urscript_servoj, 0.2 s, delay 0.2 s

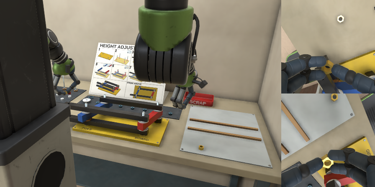R joints -2 -1 88 -19 -56 -145, 504 -231 115, -6 3 -100, -89 44 7, 8, tips 0 -16 129, 12 8 130, -12 9 131. L joints 12 -4 92 27 -63 129, 475 262 117, -6 3 -100, 85 -53 -6, 8, tips 0 14 129, 12 -11 131, -12 -11 130. Torso joints 833. Base. Camera -315 -298 496, 89 26 -38, 28 -96 2
servoj([-0.0359, -0.0139, 1.5423, -0.3387, -0.9837, -2.5346]) # right
rq_move(239) # right
set_thumb([0.000, -0.016, 0.129]) # right
set_index([0.012, 0.008, 0.130]) # right
set_middle([-0.012, 0.009, 0.131]) # right
servoj([0.2032, -0.0670, 1.6020, 0.4798, -1.0960, 2.2575]) # left
rq_move(240) # left
set_thumb([0.000, 0.014, 0.129]) # left
set_index([0.012, -0.011, 0.131]) # left
set_middle([-0.012, -0.011, 0.130]) # left
set_torso([0.833])
set_base([0.000, 0.000, 0.0000])

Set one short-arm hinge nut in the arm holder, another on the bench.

servoj([0.0756, -0.0474, 1.5417, -0.3300, -0.9446, -2.5670]) # right
rq_move(255) # right
set_thumb([0.000, -0.012, 0.127]) # right
set_index([0.012, 0.005, 0.128]) # right
set_middle([-0.012, 0.005, 0.128]) # right
servoj([0.4290, -0.0934, 1.5784, 0.5562, -1.1562, 2.0329]) # left
rq_move(255) # left
set_thumb([0.000, 0.010, 0.127]) # left
set_index([0.012, -0.007, 0.128]) # left
set_middle([-0.012, -0.007, 0.128]) # left
set_base([0.000, 0.000, 0.0001])
